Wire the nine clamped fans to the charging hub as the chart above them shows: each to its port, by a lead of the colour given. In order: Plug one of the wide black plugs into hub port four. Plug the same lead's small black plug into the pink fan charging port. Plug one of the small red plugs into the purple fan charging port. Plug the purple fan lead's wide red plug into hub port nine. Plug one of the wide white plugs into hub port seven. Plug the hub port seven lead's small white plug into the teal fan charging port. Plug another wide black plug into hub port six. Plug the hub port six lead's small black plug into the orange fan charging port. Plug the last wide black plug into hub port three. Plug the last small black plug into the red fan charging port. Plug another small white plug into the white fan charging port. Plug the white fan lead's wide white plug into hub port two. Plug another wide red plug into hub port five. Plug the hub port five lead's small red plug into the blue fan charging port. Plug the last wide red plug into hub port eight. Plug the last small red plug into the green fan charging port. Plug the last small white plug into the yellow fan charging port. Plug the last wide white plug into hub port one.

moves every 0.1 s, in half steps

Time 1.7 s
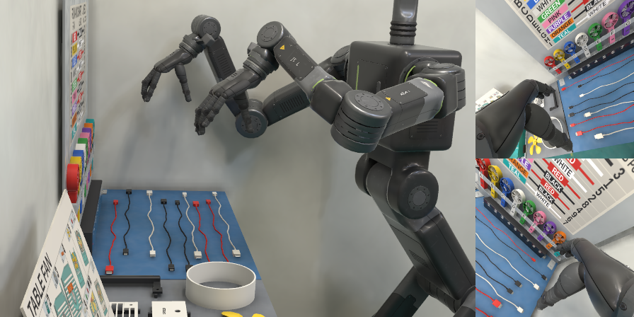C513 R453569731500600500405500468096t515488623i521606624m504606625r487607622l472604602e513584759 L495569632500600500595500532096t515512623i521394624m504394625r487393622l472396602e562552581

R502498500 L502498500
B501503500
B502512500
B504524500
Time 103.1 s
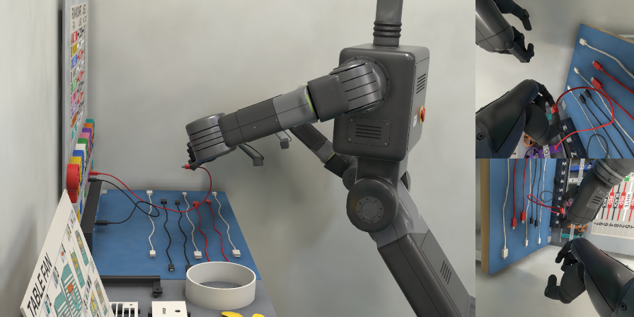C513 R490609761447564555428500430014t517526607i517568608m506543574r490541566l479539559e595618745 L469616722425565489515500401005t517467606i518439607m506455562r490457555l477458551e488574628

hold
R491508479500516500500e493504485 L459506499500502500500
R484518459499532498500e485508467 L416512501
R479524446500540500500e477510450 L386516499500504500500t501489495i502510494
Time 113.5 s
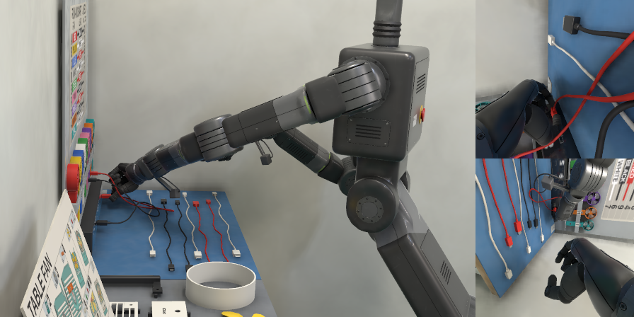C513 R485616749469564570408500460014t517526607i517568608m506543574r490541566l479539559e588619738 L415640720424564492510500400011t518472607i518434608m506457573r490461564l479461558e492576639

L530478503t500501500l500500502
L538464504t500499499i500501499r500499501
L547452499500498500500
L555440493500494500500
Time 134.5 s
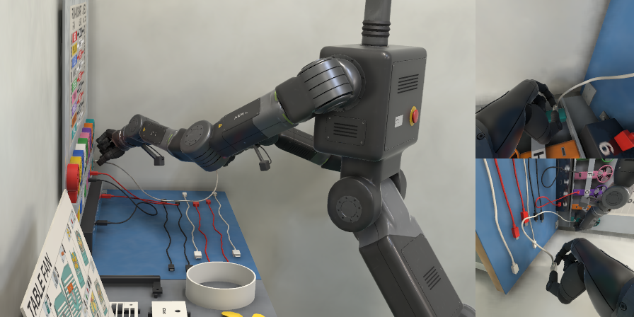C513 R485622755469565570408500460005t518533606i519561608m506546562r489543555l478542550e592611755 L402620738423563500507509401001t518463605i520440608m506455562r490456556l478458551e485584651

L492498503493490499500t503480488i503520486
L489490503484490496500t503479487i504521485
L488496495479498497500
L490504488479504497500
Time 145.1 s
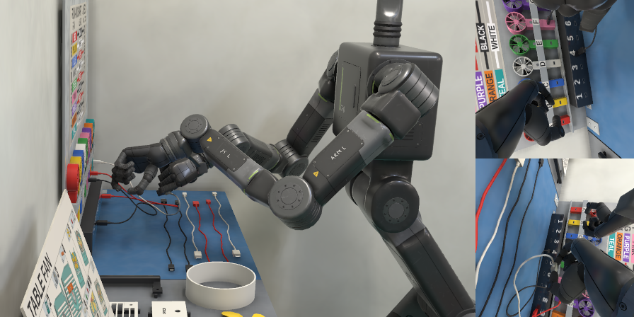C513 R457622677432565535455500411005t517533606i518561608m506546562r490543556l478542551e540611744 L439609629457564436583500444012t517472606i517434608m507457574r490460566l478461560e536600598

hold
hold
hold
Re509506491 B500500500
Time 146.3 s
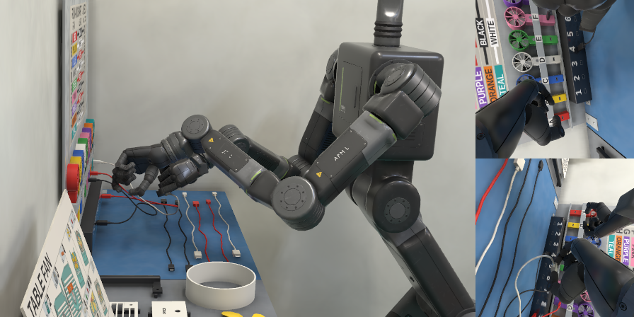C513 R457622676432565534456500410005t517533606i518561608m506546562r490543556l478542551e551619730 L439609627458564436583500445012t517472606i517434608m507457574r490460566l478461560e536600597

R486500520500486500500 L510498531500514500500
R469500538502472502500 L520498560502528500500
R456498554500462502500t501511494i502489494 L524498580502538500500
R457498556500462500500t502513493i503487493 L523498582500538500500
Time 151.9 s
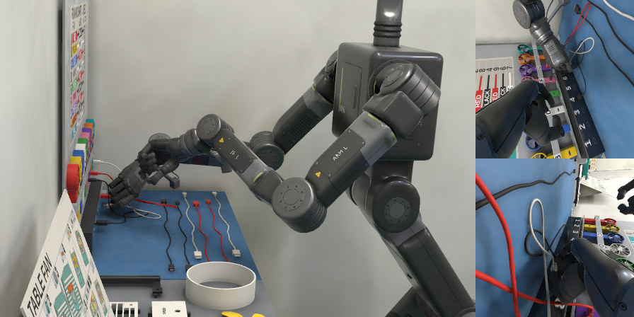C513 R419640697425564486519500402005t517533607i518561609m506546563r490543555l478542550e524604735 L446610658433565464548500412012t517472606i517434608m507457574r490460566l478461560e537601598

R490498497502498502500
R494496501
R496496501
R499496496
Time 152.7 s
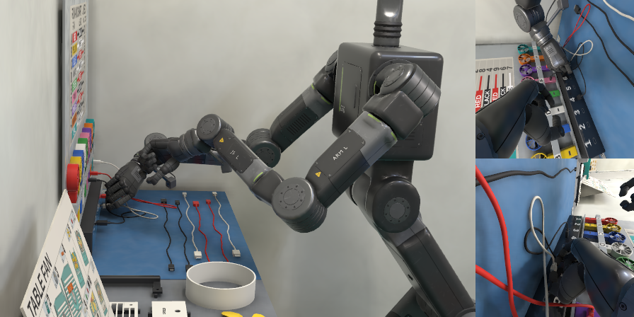C513 R417640697425564485520501402005t518533607i518561608m506546563r490543555l478542551e522602735 L446609658433565464548500412012t517472606i517434608m507457574r490460566l478461560e537601598

R497498494t502521488i504480487
R496498497504498499500t502523486i505479485
R492498501506494499500t502524485i505478484
R492502499498498500500
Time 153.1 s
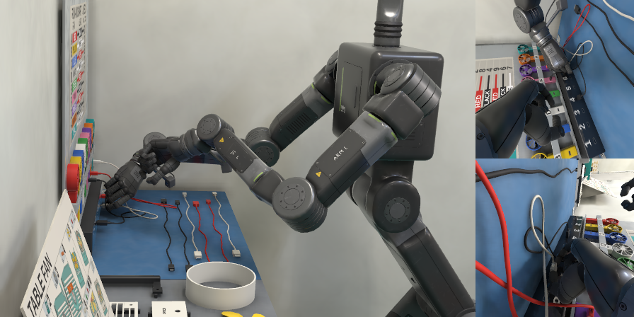C513 R416640697425564485522503402005t518533606i518561608m506546563r490543555l478542551e520601734 L447609658433565464548500412012t517472606i517434608m507457574r490460566l478461560e537601598

R492504497490504499500
R491496495492510499500
R491488495500510500500
R491494495504504501500
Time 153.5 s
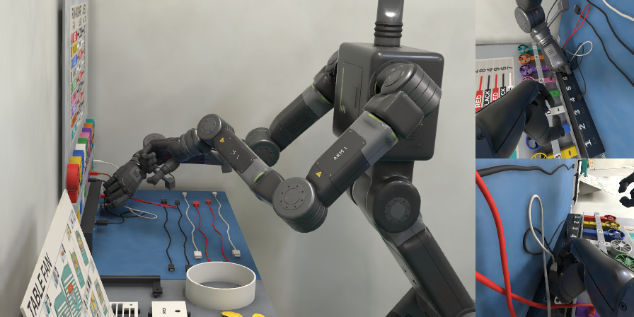C513 R416640697425564486518500402005t519533606i518560608m506546563r490543555l478542551e521601734 L447609658433564464548500412012t517472606i517434608m507457574r490460566l478461560e537601598

R490502497502496502500
hold
R490498497
R490496497
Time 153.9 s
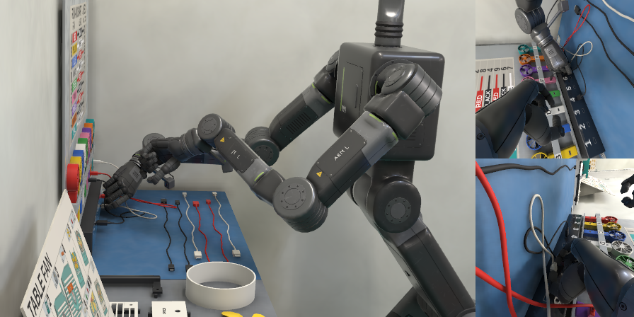C513 R416640697425564485520501402005t519533606i518561608m506546563r490543555l478542551e520601734 L447609658433564464548500412012t517472606i517434608m507457574r490460566l478461560e537601598

R490496497500500500500
hold
L500500498
hold
R492498497t501522487i504480487m500499501r500500501l501499501
R494496497498500500500t500513493i502488493m500499505r500499502l500500502
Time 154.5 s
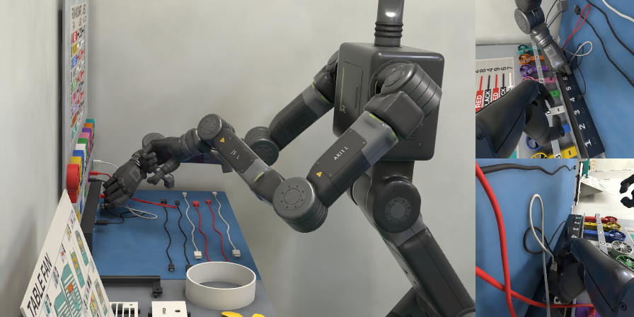C513 R416640697425564485520501402005t519533606i518560608m506545563r490543556l478542551e520601734 L447609658433564464548500412012t517472606i517434608m507457574r490460566l478461560e537601598

R496496497t499501499i500499498m500499508r500497506l501497505
R499496496t498497500i499504500m500501507r500498509l501498504
R504498498t498496501m500500503r500499507
R510502499i500504501m500500502r500500504l500500502
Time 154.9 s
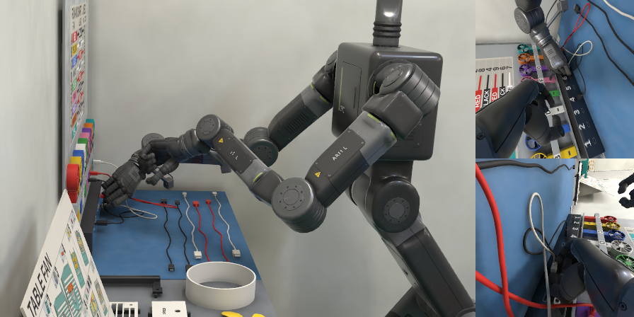C513 R415640697425564484520500402010t517530606i518564608m506545571r490540565l479540556e520601734 L446610658433565464548500412012t517472606i517434608m507457574r490460566l478461560e537601598

R516502500i500501500m500500502r500500502
R523502503t501500500m500500502l500500502
R523502503i500499500m500499503
R523502503m500499501l500500502
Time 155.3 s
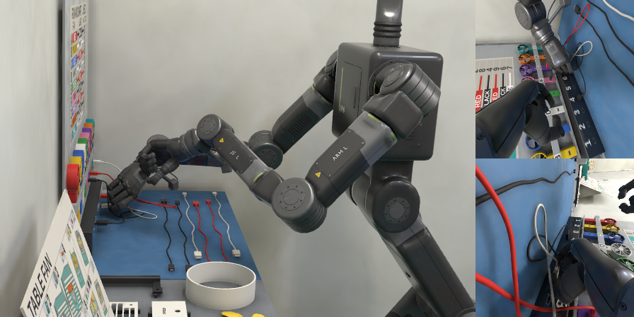C513 R419641697425564484520500402011t518529607i518565608m506544573r490540566l478539558e523603735 L446610658433565464548500412012t517472606i517434608m507457574r490460566l478461560e537601598

R516498500t500501500m500499501
Rl501500501
hold
hold
Rt500502500i500497500
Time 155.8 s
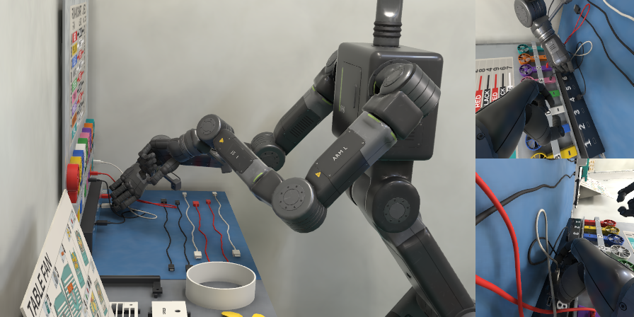C513 R420641697425564484520500402009t518530607i518564608m506543574r490540566l479539559e525605736 L446610658433565464548500412012t517472606i517434608m507457574r490460566l478461560e537601598

Rt500505500i501495500
Ri501495500
Ri501495500
Ri500496500
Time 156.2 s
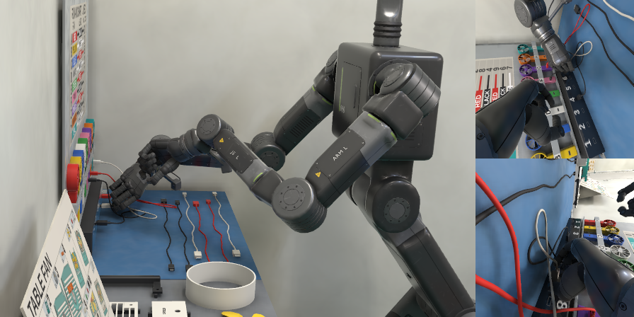C513 R420641697425564484520500402001t518535607i519558608m506543574r490540566l479539559e525605736 L446610658433565464548500412012t517472606i517434608m507457574r490460566l478461560e537601598

Rt500501500
Rt500502500
Rt500499499i500499499
Rt500502498i501496498m500500499r500500499
Rt500501500i500499500m500501500r500499500
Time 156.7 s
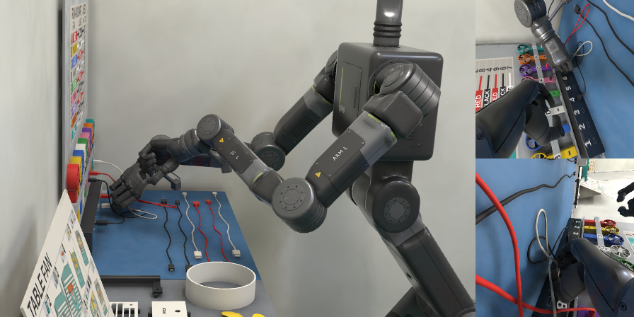C513 R420641697425564484520500402000t518536606i519555607m506543574r490540566l479539559e525605736 L446610658433565464548500412012t517472606i517434608m507457574r490460566l478461560e537601598

Rt500501499i500499499r500500499
R498496498t500504498i500496498m500500498r500500498l500500498
R494496499t500501500i500501500m500500501r500501500l500499500
R490496497t500499501i500501501m500500501r500500501
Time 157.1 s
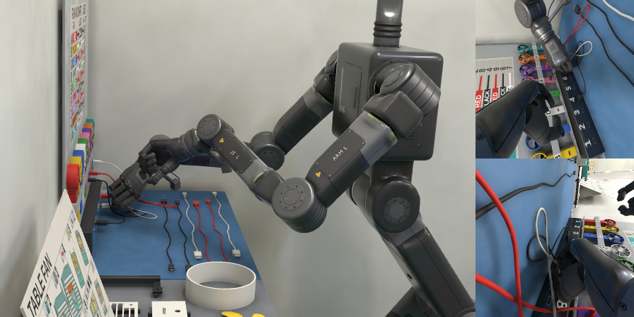C513 R420641698425564484520500402000t518538605i519555607m506543574r490540565l479539559e525604736 L446610658433565464548500412012t517472606i517434608m507457574r490460566l478461560e537601598

R488494498t500501500i500499500m500500501r499500500
R483494496t500503499i501496498m500500497r500500497l501500498
R480492499i501495498
R477492497t499503500m500500497r500500497l501501497
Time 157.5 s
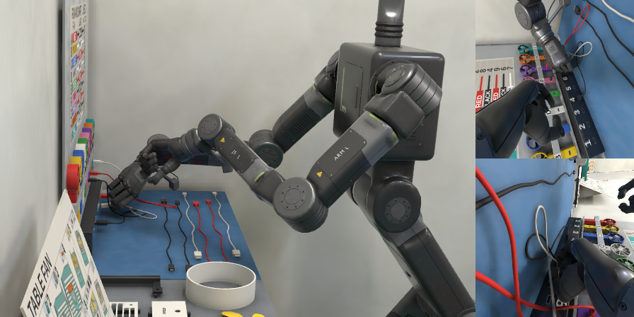C513 R419640698425564484520500402000t520539604i520554606m506544571r490540563l479539557e523603735 L447609658433564464548500412012t517472606i517434608m507457574r490460566l478461560e537601598

R479490497t498504499i500495499m500500497r500500497l501500497
R483494494t499504499m500500497l500500498
R485498496m500500497r500500497l500500498
Rm500500497l500500498
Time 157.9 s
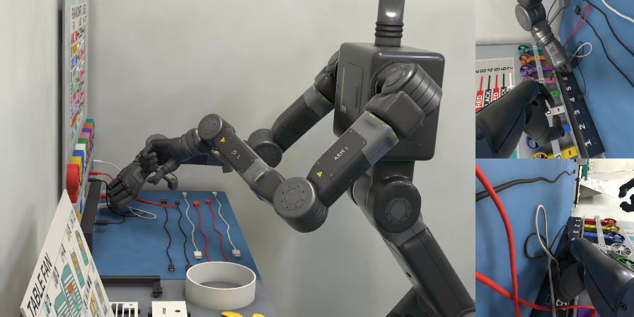C513 R418641697425565484520500402000t520539604i519554606m507544568r490540560l479539554e522602735 L447609658433564464548500412012t517472606i517434608m507457574r490460566l478461560e537601598

R486494498m500500497r500501497l500501498
hold
Rm500500497r500501498l500501499
Rt499503500i501496499m500501498r500501499l500501499
Rm500501498l500501499
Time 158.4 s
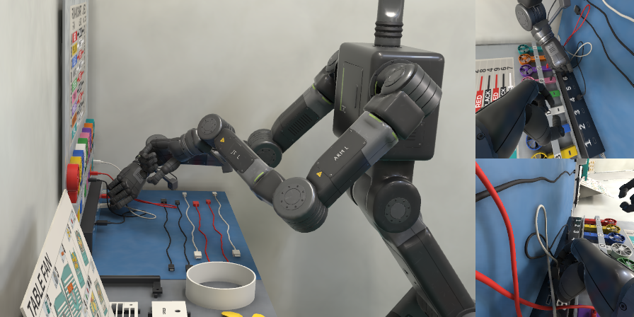C513 R418641697425565484521500402000t520539604i520554606m507544563r490541557l478541552e522602735 L447609658433564464548500412012t517472606i517434608m507457574r490460566l478461560e537601598

Rr499501499l500501499
R488494498t498502501i500498500m500500501r499501500 L501502492500496500500
R490494499t498496503i499504501m500499505r500500503l500500502 L506504481500488500500
R494494499t497491502i498511502m500501507r500498508l501498507 L510506470498482500500
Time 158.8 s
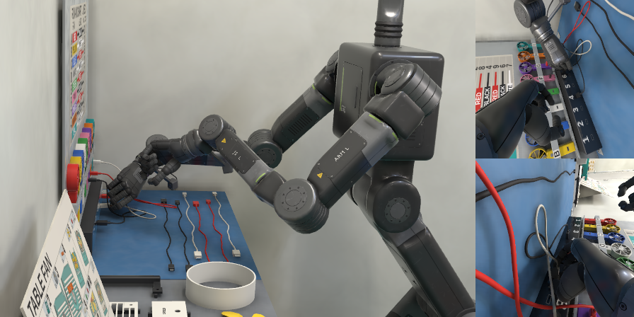C513 R418641697425564484520500402000t520539604i519555606m507544566r490542559l478541553e522603735 L448610656434564460552500415012t517472606i517434608m507457574r490460566l478461560e538601598

R498494498t497488503i498513502m500501507l500499505 L514506466500480500500
R506490499t497487503i498513502m500500506r500500504 L516506468500478500500
R516486500t497489503i498508501r500500502l500500502 L516506468500478500500
R529474502i499502500m500499503r500500502 L516506470500478500500
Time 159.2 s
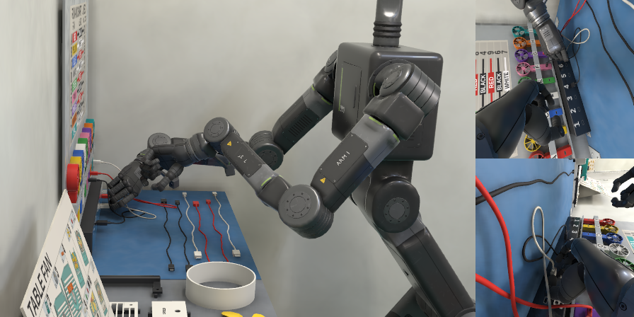C513 R420639697425564484520500402017t517524607i517569608m507544573r490540565l478540558e524604736 L450612649441564451564500423012t517472606i517434608m507457574r490460566l478461560e541604598

R541460505t499500500i500499500 L518506467500480500500
R547442506t500502499i500498500 L518504469500480500500
R551426506t501503499l501499501 L518504467498478500500
R551414508e530510526 L516504470498478500500
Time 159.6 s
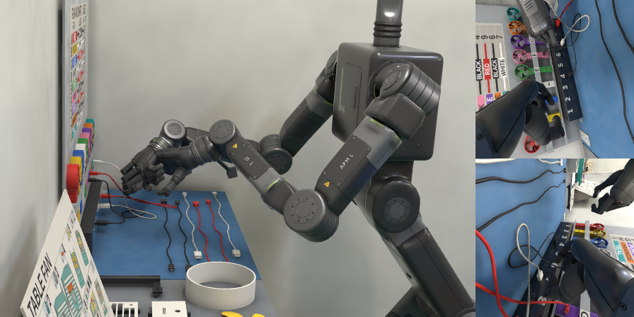C513 R429627699425564485520500402015t517526606i517568608m507544575r490540566l479539559e531607741 L454613643448564443574500433012t517472606i517434608m507457574r490460566l478461560e544606599

R549410508500502500500 L514506468500480500500
R544422511500510500500 L516508468500480500500
R538444513500520500500 L516506466500478500500
R529472519500528500500 L516504468500478500500
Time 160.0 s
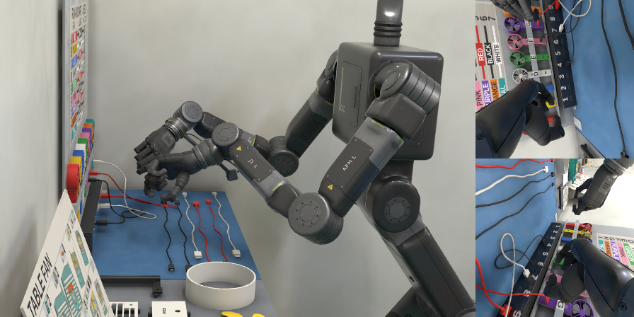C513 R437615702424564491511500401014t517526606i517568608m507544575r490540566l479539559e536609746 L457614637457564437583500444012t517472606i517434608m507457574r490460566l478461560e547608599

R521490522500536500500 L516504468500478500500
R515500522500540500500 L516506470498480500500
R515504522500542500500e541526473 L516506470500480500500
R515504524500542500500e540526463 L516506468500480500500
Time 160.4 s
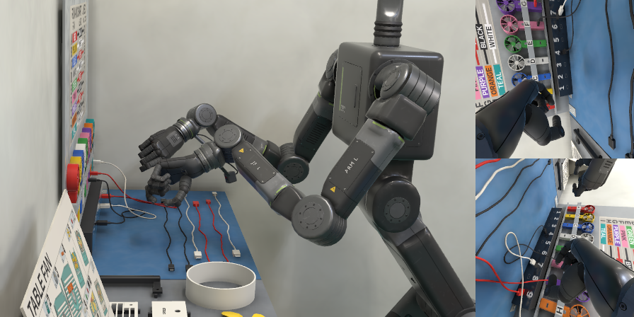C513 R439615707424564511485500401014t517526606i517568608m507544575r490540566l479539559e544613744 L460616631466564432589500455012t517472606i517434608m507457574r490460566l478461560e548609600

R517506524500544500500 L516506468500478500500
R515506524500544500500e532520468 L516506468500478500500
R515504524500544500500e528514480 L514506468500478500500
R515506524502542500500e523510489 L514506468498478500500
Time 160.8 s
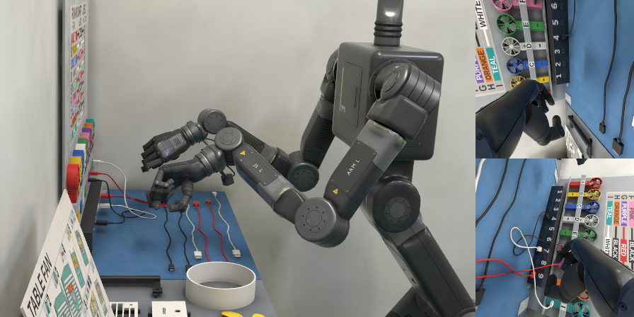C513 R442616713431565533457499410014t517526606i517568608m507544575r490540566l479539559e550617737 L463617624476564427595500469012t517472606i517434608m507457574r490460566l478461560e550610600

R515504524502542500500e517508494 L516506470498480500500
R515506524502542500500e514504500 L516506468500480500500
R515504524500542500500e508502503 L516506468500480500500
R515504524500542502500e505502493 L514506468500478500500
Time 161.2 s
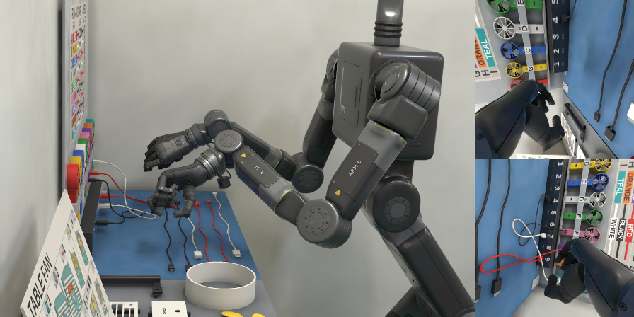C513 R446618719443565550433499425014t517526606i517568608m507544575r490540566l479539559e553618737 L466619618486564425598500482012t517472606i517434608m507457574r490460566l478461560e551611601

R515506524500544500500e501504490 L516506468500478500500
R515506524502544500500e496500497 L514506470500480500500
R513506525502544500500e490496499 L515512472500480500500
R513506525500542500500e488496498 L511520476500482500500
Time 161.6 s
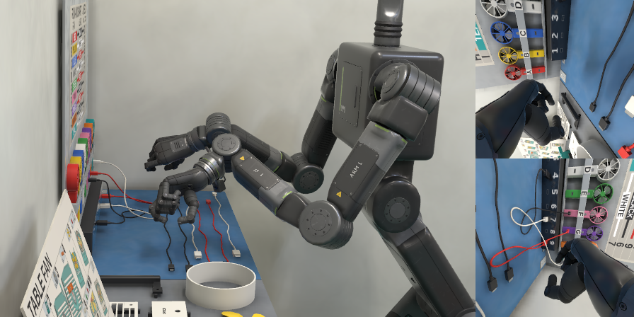C513 R449619725460564565415500448014t517526606i517568608m507544575r490540566l479539559e552618736 L469621613497564424600500496012t517472606i517434608m507457574r490460566l478461560e552612601

R513506525500542500500e483496494 L508532481500482500500
R513512523500540500500e483496492 L504540485500484500500
R511526521502540500500e485496496 L503544490500486500500
R506546517500536500500e491498493 L501546492500488500500
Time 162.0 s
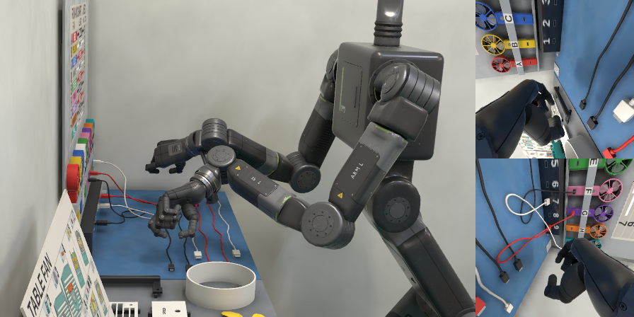C513 R452623730479564574404500473014t517526606i517568608m507544575r490540566l479539559e550617735 L470629610505564424600500507012t517472606i517434608m507457574r490460566l478461560e554613603

R504566514500532500500e490496501 L501546492500488500500
R501570510500524500500e493496505 L501538494500488500500
R501556508502518500500e494498501 L503528494500492500500
R501536506500512500500 L502516498500496500500
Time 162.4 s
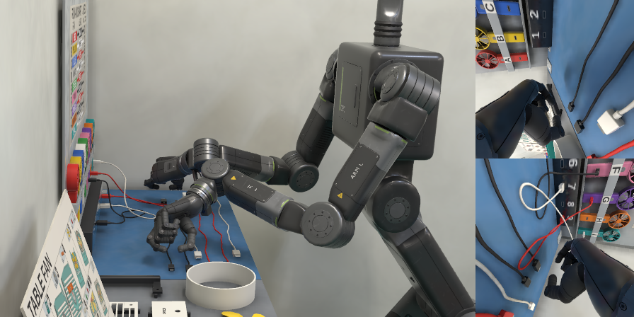C513 R452636732491564576401500488014t517526606i517568608m507544575r490540566l479539559e548617735 L471636609510564424599500513012t517472606i517434608m507457574r490460566l478461560e554613605

L502506498
L502500500
hold
hold
R500518500500492500500 L500518498500504502500
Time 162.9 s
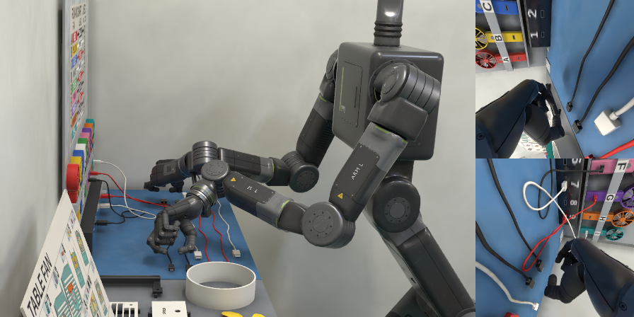C513 R452637732492565576401500490014t517526606i517568608m507544575r490540566l479539559e548617735 L471637609511564424599500513012t517472606i517434608m507457574r490460566l478461560e554613605

R498536500500486500500 L498534498500508502500
R498540500502488500500 L498538498
R496526501500494500500 L496524499500504500500
R488512498 L490514497
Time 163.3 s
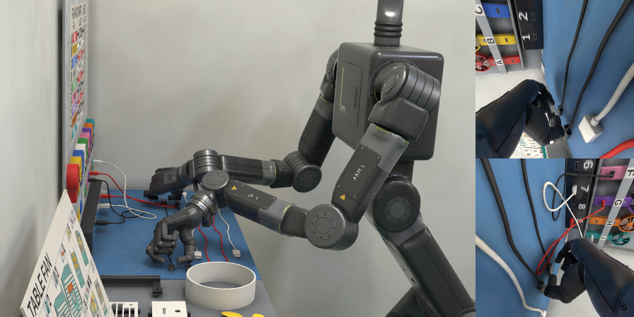C513 R451643732487564576401500483014t517526606i517568608m507544575r490540566l479539559e550617737 L470643609507564423600500510012t517472606i517434608m507457574r490460566l478461560e556614604

R479508497 L484510498e486492498
R485510496 L488512498
R498518498 L498518498t501499500
R506516499 L506516499
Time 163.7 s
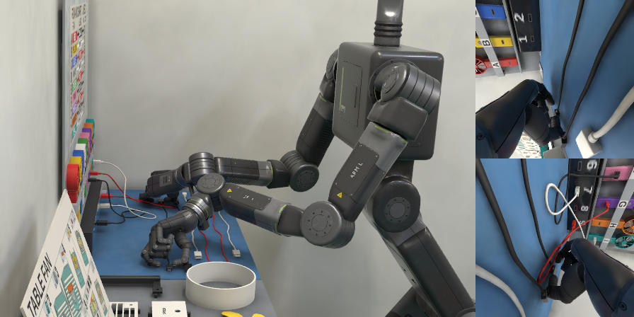C513 R449645732487564575401500483014t516526606i517568608m507544575r490540566l479539559e548617735 L467645609507564423600500510012t515472606i517434608m507457574r490460566l478461560e554613604

hold
Rt504500501 L503512496t505500501
Rt505500501 Lt506500501
hold
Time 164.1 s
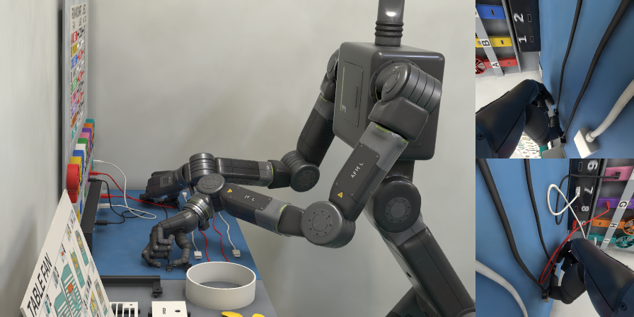C513 R449645732487565575401500483014t514527606i517568608m507544575r490540566l479539559e548617735 L468645609507564424600500510011t514471606i517434608m507457574r490460566l478461560e554613605

Rt506499500 Lt507500500
Lt508500500
Rt507499500i500499500
Lt508500500
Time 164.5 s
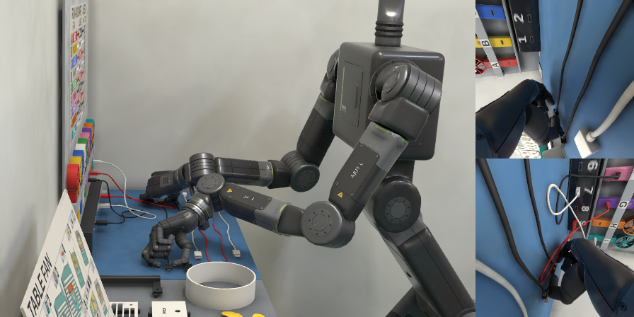C513 R449645732487565575402500483014t515527606i517568608m507544575r490540566l479539559e548617735 L468645609507564424600500510010t516471606i517434608m507457574r490460566l478461560e554613605

Rt508499500 Lt507500501
Lt506500501
Rt508499501
Rt504504501i500495500 Lt502496501i501505500
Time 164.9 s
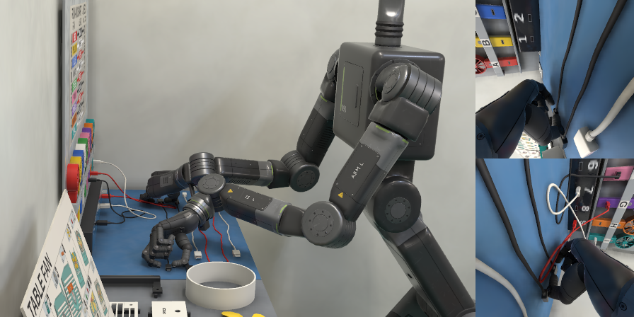C513 R449645732487565575402500483013t515527606i517567608m507544575r490540566l479539559e548617735 L468645609507564424600500510010t518471605i517434608m507457574r490460566l478461560e554613604

Rt503504500 Lt500496501
Rt502504500i500495500
Rt502503500i501495500 Li500505500
Ri501495500
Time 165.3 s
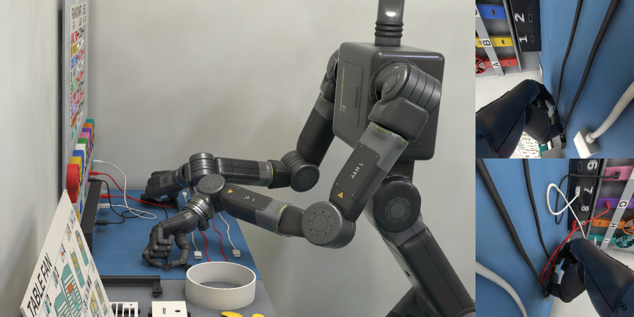C513 R449645732487565575401499483007t516532606i518563608m507544575r490540566l479539559e548617736 L468645609507564424600501510005t517468606i518437608m507457574r490460566l478461560e554613604

Rt501502500 Lt501498500i501505500
Rt501500499i500497499 Lt501498500
R506512501502500498500t502510495i502489494m500500497r500500498l500501498 Lt501497500i501505500
Rt503518490i504481489r500500497l500500497
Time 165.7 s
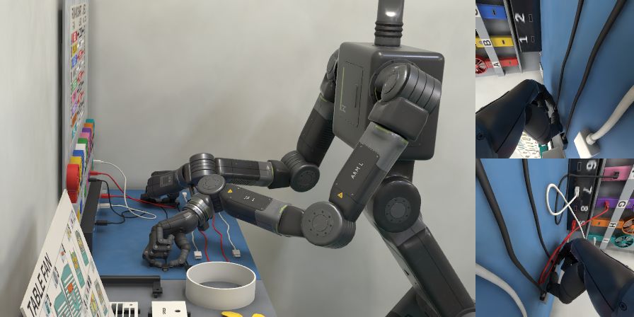C513 R449645732486565575402499483005t517533605i518562607m507544574r490540566l479539559e548617736 L467645609506564424600502509003t517466606i518439608m507457574r490460566l478461560e554613604

Rt503520489i505479487m500500497r500500497l501500497 Lt501502500i501505500
Rt503520489i505478486m500500497r500500497l501501498 Lt501495497i501507496m500500499r500500499l501500499
Rm500500497r500500497l501501498 Lt502486492i503515491m500500497r500500497l501500497
Ri505477486m500500497r500500497l500500498 Lt503478487i504520486
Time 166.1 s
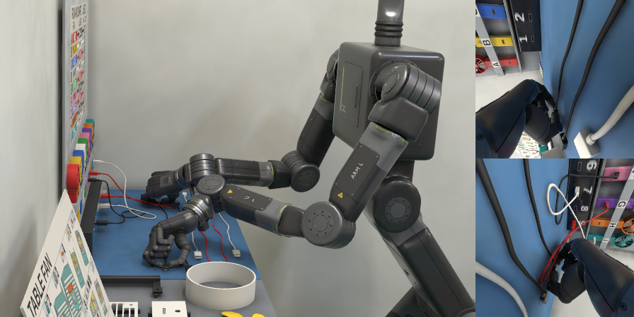C513 R449645732486564575402499483004t517534605i518562608m507544570r490540562l479540555e548617736 L467645608506564424600502510001t517465605i518440607m507457573r490460565l479461558e554613604

Rm500500497r500500497l500500498 Lt503480488i504520487m500500497r500500497l501500497
Lt503480488i504521487m500500497r500500497l501499497
Rm500500497r500501497l500501498 Lt503480487m500500497
Lm500500497r500500497l500500498
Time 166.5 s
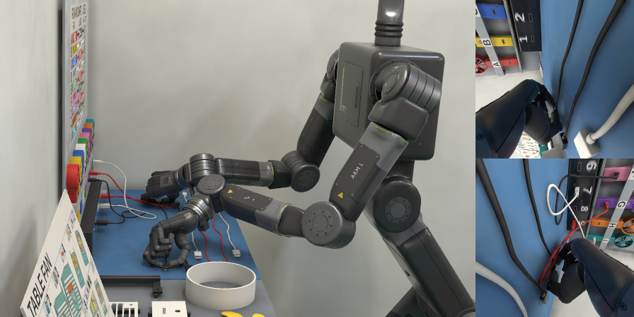C513 R449645732486564575402499483004t517534606i518562608m507544567r490540559l479540553e548617736 L467645609506564424600502510001t517464605i518440607m507457569r491460561l479460555e554613604

Rm500500497l500501498 Lm500500497l500500498
Lm500500497r499500497l500500498
Ri505477485m500501498r500501499l500501499
Lm500499498r500499498l500499499
hold
Rr499501499
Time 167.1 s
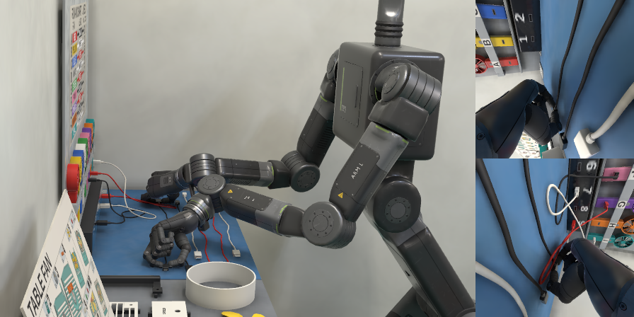C513 R449645732486564575402499483004t517534606i518562608m507545563r490542556l478542551e548617736 L467645609506564424600501509001t517464605i518440607m507456564r490459557l479459552e554613604

Lm500499499r499499499l500499499
R504502501 L506504497
R504490501 L506496497
R504474499 L506486497i505521486r500498499
R504456498500498500500t502519489i505479485r500501500 L504474499
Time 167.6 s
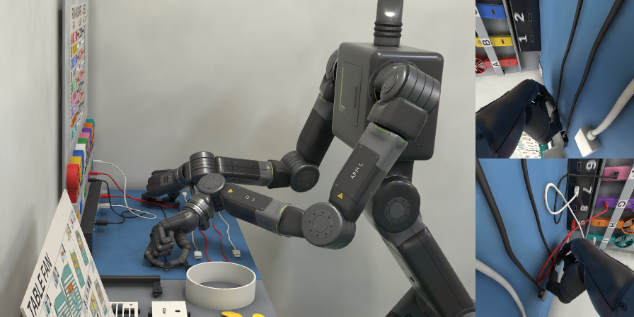C513 R449644732487564575402500483004t518534606i518562609m507545563r490542556l478542551e548617736 L468644609507564424600500509001t518464606i518440608m507455563r490458556l478458551e554613604

R503442492500492500500t501515492i504482488m500501499r500501499l500500499 L502460504500502500500t502483489i504518488m500500499
R505438489500486500500t500510495i503486491m500501498 L501452506t501487492i503514491m500499498r500499499l500499499
R504438485500476500500t499507496i502488493m500500499r500501499 L499444510500506500500t501491495i502510494
R504442483500468500500 L498436514500510500500t501492495
